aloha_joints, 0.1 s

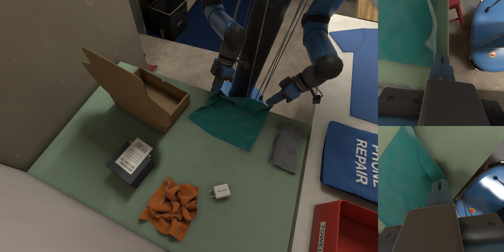R joints -38 -12 119 -18 -91 79, 384 -66 58, 39 -8 -92, -66 -72 -21, 3. L joints 12 -20 124 29 -97 -108, 346 162 61, 19 -45 -87, -95 13 -28, 1. Torso joints 703. Base. Camera 889 78 702, -41 -23 -88, -45 89 -2
[0.212, -0.350, 2.168, 0.510, -1.691, -1.892, 0.01, -0.658, -0.212, 2.082, -0.306, -1.596, 1.387, 0.03, 0.703, 0.000, 0.000, 0.000]

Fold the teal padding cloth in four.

[0.221, -0.396, 2.187, 0.504, -1.689, -1.905, 0.00, -0.687, -0.244, 2.103, -0.301, -1.613, 1.414, 0.06, 0.703, 0.000, 0.000, 0.000]
